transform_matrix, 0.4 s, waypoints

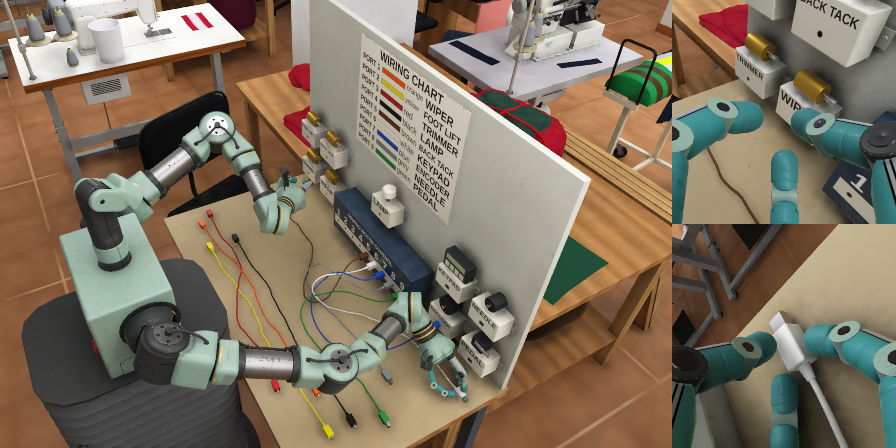R 676 -455 22, 19 -75 -63, -15 61 -78, 24, tips 0 -14 147, 20 11 146, -20 12 147. L 594 234 224, 69 68 -25, 66 -43 62, 24, tips 0 14 146, 20 -12 146, -20 -11 146. Base. Camera -12 -955 1287, 39 63 -68, 86 -51 2
right matrix: -0.970 -0.153 0.187 0.676 -0.242 0.611 -0.753 -0.455 0.001 -0.776 -0.630 0.022; gripper: 0.024; thumb: 0.000 -0.014 0.147; index: 0.020 0.011 0.146; middle: -0.020 0.012 0.147
left matrix: -0.309 0.657 0.688 0.594 0.590 -0.435 0.680 0.234 0.746 0.616 -0.253 0.224; gripper: 0.024; thumb: 0.000 0.014 0.146; index: 0.020 -0.012 0.146; middle: -0.020 -0.011 0.146
base: 0.000 0.000 0.000

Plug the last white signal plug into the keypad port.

right matrix: -0.970 -0.153 0.188 0.676 -0.242 0.608 -0.756 -0.457 0.001 -0.779 -0.627 0.021; gripper: 0.019; index: 0.017 0.010 0.146; middle: -0.017 0.009 0.147
left matrix: -0.309 0.657 0.688 0.594 0.591 -0.434 0.680 0.234 0.745 0.617 -0.254 0.224; index: 0.020 -0.011 0.146; middle: -0.019 -0.011 0.146
